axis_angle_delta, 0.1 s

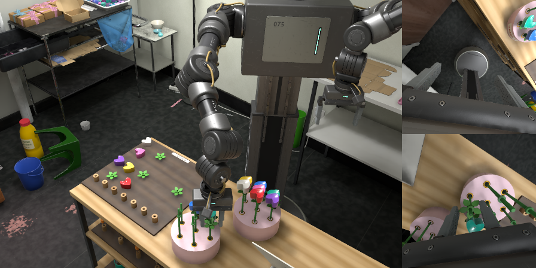R 664 -255 143, 0 0 -100, 11 -99 0, 42. L 364 131 321, 0 0 -100, 0 -100 0, 110. Camera 1430 -232 1043, -80 -6 -60, -7 100 0

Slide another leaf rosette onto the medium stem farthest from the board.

right position: 0.0 0.0 -0.1; rotation: 0.08 0.98 -0.20 0.1; gripper: 5.7
left position: 0.0 0.0 0.0; rotation: 0.07 0.17 0.98 0.1
